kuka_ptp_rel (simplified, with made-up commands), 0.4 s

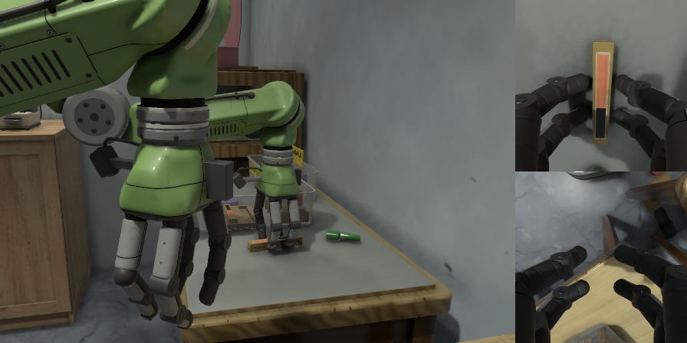R joints -24 -40 86 62 128 137 72, 389 -58 134, -1 0 -100, 17 99 0, 24, tips 18 -20 147, 18 20 147, -18 20 146, -18 -20 146. L joints 25 -23 54 67 42 -122 -39, 408 350 29, 0 0 -100, -56 83 0, 22, tips 18 19 147, 18 -19 147, -18 -20 147, -18 19 147. Torso joints 697. Base. Camera 533 -370 337, -21 95 -23, 97 22 1

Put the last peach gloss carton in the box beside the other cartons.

R: GRIP(24.3)
L: PTP_REL {A1 0.10, A2 -0.14, A3 -0.11, A4 0.36, A5 -0.16, A6 0.49, A7 -0.35}
L: GRIP(0.0)
L: SET_thumb({thumb_x 0.0, thumb_y -2.8, thumb_z -0.9})
L: SET_index({index_x 0.0, index_y 2.2, index_z -0.8})
L: SET_middle({middle_x 0.0, middle_y 2.5, middle_z -0.9})
L: SET_ring({ring_x 0.0, ring_y -4.0, ring_z -0.9})
